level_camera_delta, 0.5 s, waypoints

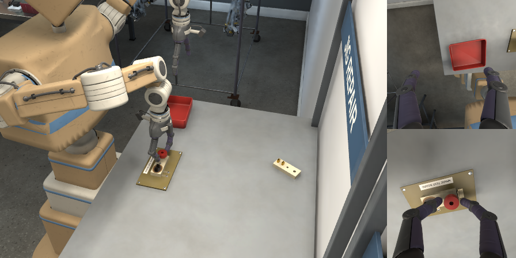R -99 836 888, 0 100 0, 52 0 85, 35, tips 0 -27 146, 0 25 146. L -41 682 1205, 0 100 0, -31 0 -95, 126, tips 0 75 146, 0 -74 147. Base. Camera 1699, 0 64 77, 100 0 0

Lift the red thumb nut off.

R500500500500581500477t500507500i500494500 L500500500500500500500 B500500500
